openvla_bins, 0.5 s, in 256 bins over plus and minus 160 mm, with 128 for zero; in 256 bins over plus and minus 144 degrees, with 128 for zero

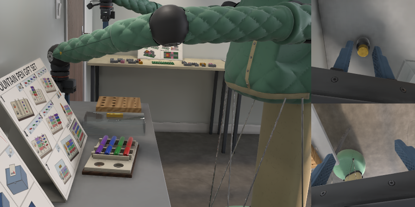R -254 -355 1788, -5 97 25, -8 -25 96, 110. L -366 24 1355, -5 97 25, 100 6 -2, 37. Camera 422, 5 -97 -25

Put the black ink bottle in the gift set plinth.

128 128 128 128 128 128 255 128 128 128 128 128 128 6
